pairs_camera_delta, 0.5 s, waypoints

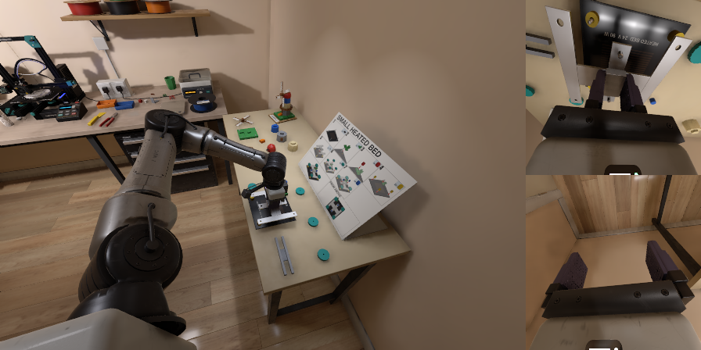R 218 473 269, 0 71 70, -30 -67 68, 94. L 37 99 738, 0 71 70, -24 -68 69, 26. Base. Head 73 45. Camera 1463, 0 -71 -70

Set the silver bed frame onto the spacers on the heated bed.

R: position x=+0 y=+0 z=+0 rotation rx=+0.1 ry=+0.3 rz=+0.4 | L: position x=-5 y=-6 z=+26 rotation rx=+0.2 ry=+0.0 rz=+0.0 grip=-26 | base forward=+0 left=+0 turn_left=+0.0
